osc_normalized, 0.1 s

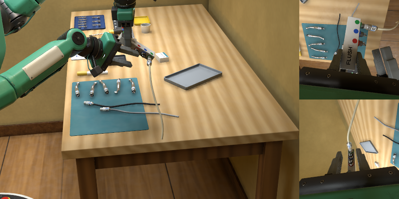R 616 236 259, 45 78 -43, -52 -16 -84, 34. L 566 298 292, -4 11 -99, 50 -86 -12, 34. Camera 1433 -957 846, -48 75 -45, 85 52 -3

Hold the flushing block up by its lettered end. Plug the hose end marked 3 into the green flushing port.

[-0.022, -0.035, 0.020, 0.000, 0.000, 0.000, 0.38, 0.003, 0.129, -0.058, 0.031, -0.029, 0.056, 0.99]
